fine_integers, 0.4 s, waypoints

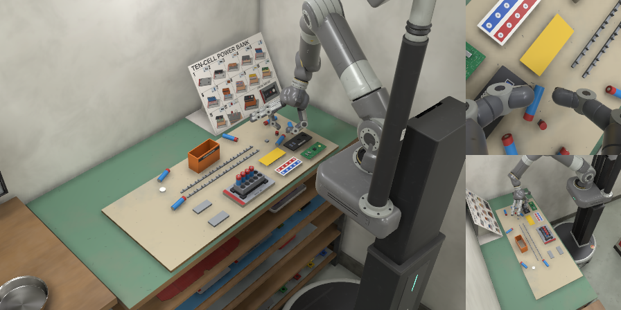R 532 -70 96, -6 45 -89, 71 65 28, 20, tips 0 -23 158, 30 125 157, 0 20 160, -30 125 157. Base. Camera -597 1073 1278, 61 -48 -63, -63 -78 0
53246,-6965,9569,-10727,-26352,-5926,1955,0,-2253,15760,3034,12463,15710,0,2033,16016,-3034,12464,15685,0,0,0

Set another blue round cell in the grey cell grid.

57003,-16578,5131,-8356,-30590,-1878,1925,0,-2250,15766,3034,12414,15749,0,2018,16006,-3034,12479,15669,-5,3,2
